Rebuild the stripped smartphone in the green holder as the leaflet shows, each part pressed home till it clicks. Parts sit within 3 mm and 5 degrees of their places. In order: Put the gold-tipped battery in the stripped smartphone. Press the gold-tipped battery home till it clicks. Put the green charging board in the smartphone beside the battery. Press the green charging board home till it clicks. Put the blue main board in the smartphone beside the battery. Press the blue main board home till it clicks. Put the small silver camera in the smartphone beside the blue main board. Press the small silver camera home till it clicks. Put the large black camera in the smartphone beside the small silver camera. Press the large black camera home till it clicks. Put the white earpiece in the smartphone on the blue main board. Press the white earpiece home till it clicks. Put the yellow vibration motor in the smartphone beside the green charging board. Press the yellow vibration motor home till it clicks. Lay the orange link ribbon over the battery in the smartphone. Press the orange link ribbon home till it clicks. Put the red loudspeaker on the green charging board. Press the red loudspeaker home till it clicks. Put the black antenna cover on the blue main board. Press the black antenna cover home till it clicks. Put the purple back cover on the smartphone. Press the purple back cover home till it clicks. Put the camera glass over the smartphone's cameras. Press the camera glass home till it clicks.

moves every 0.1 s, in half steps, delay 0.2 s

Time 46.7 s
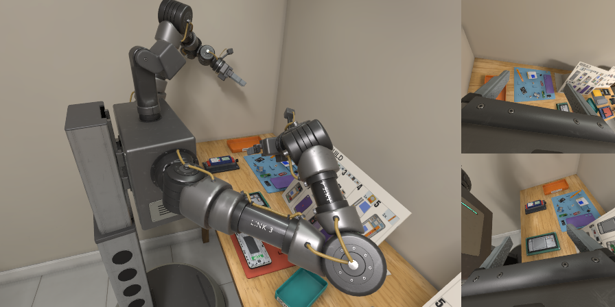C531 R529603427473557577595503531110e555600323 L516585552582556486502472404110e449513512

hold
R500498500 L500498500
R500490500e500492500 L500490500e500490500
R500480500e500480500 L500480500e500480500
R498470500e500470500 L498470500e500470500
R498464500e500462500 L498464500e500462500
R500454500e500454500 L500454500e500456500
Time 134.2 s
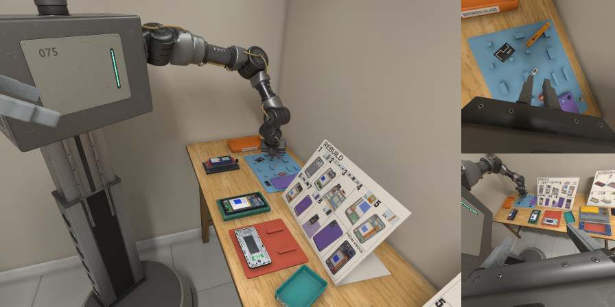C531 R433536337559557557567503426110e348533271 L557663516530582549592489463020e520553513

L511518527520536504500
L511534525518532504500
L507546516512520500500
L502546509506510499500
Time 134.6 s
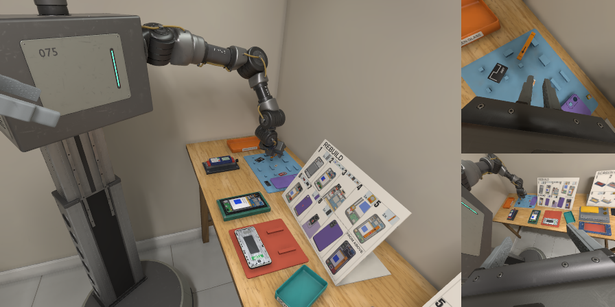C531 R433536337559557557567503426110e348533271 L559665522540576551581497441020e520555512

L500532502502504500500
hold
hold
hold
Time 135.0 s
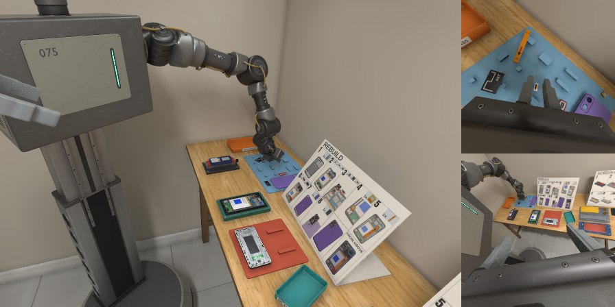C531 R433536337559557556567503426110e348533271 L560673524543574551576500435020e521560509

hold
hold
hold
L500512500
L500522500
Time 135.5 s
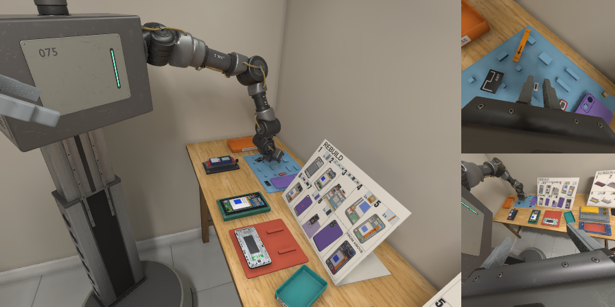C531 R433536337559557556567503426110e349533271 L560673523543574551576500435020e520560509

L500530500
L500528500500498500500
L500518500
hold
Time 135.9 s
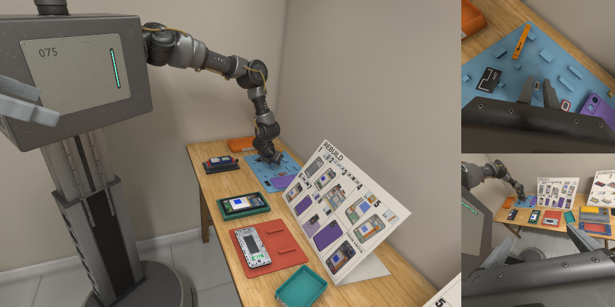C531 R433536337559557556567503426110e348533271 L560677524543574552577500436020e520564506

hold
L500498500500500500495
hold
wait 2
L500500500500500500495
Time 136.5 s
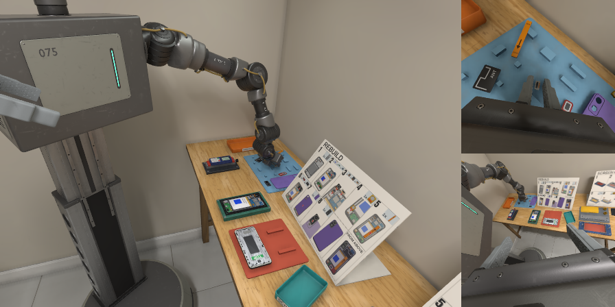C531 R433536337559557556567503426110e349533271 L560678524543574552577500436015e520565505

hold
L500500500500500500497
hold
hold
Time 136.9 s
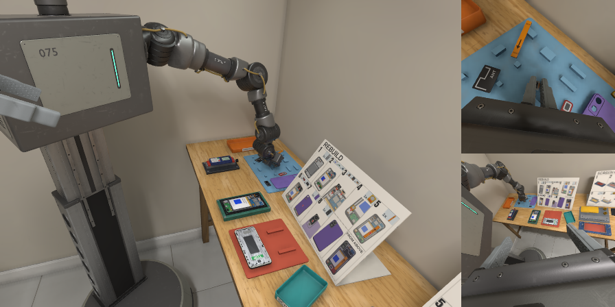C531 R433536337559557556567503426110e349533271 L560678524543574552577500436009e520565505

hold
L500480500500500500497
L500458498500502500500
L498440491500508500500e504448531
L493440484500516500500e498446538
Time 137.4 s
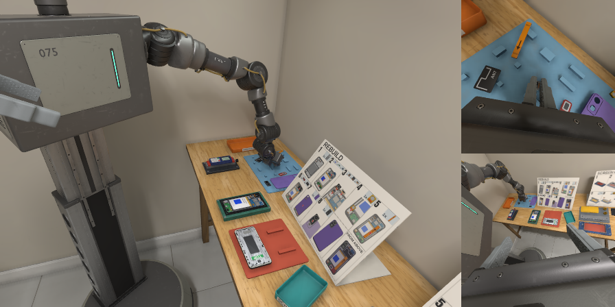C531 R433536337559557557567503426110e349533271 L560675523543574552577500436008e520562508

L490450469500526500500e486456548
L488464459500536500500
L486480450500542500500
L486492450500544500500e481488533
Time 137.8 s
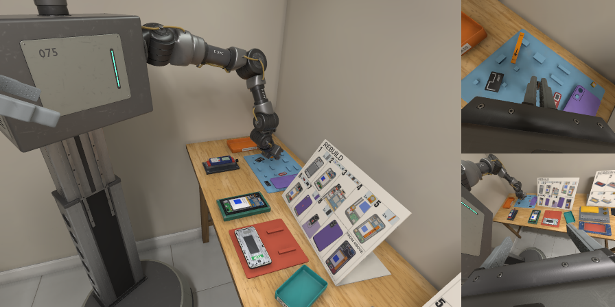C531 R433536337559557557567503426110e349533271 L559665518550574544565500424008e519553516

L486498448500544500500e479494532
L486500450500542500500e480500528
L484500448498542500500e483502523
L482500447498544500500e483502521
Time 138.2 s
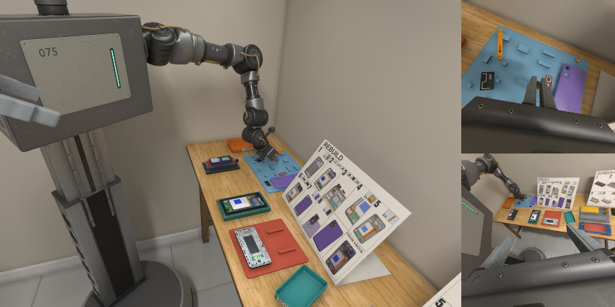C531 R433536337559557557567503426110e348533271 L556664508561574528541501409008e515552522

L482500447498544500500e487508514
L482500449500544498500e487510512
L482502447500544500500
L482500447498544500500
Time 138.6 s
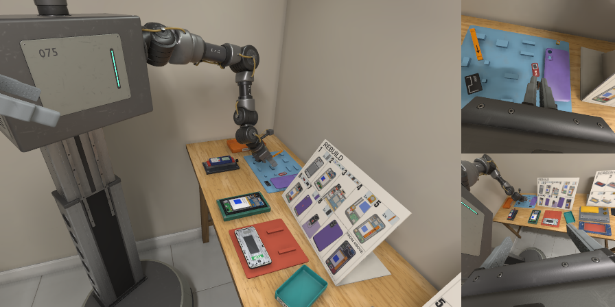C531 R433536337559557557567503426110e349533271 L553664498566574510514501401008e512553525

L480500447498544500500
L480500449500544500500e493510505
L478500446500544500500e493508505
L478500448500544500500
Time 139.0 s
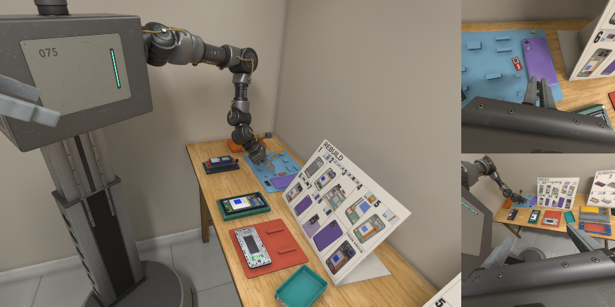C531 R433536337559557557567503426110e349533271 L549664487566575490484500401008e511554525

L478500446498544500500
L478500446498542500500
L478500448500542500500
L478500450500542500500
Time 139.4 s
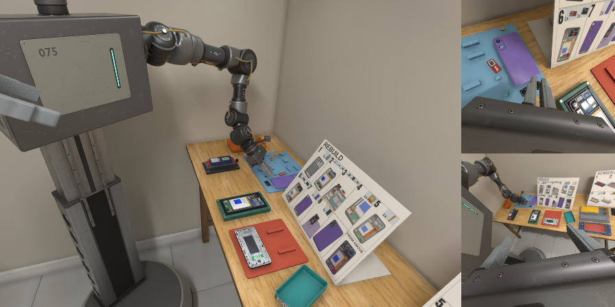C531 R433536337559557557567503426110e348533271 L545664477560574471457500410008e511555525

L478500450500544500500
L476500450500544500500
L476500450500542502500
L474500450500542502500
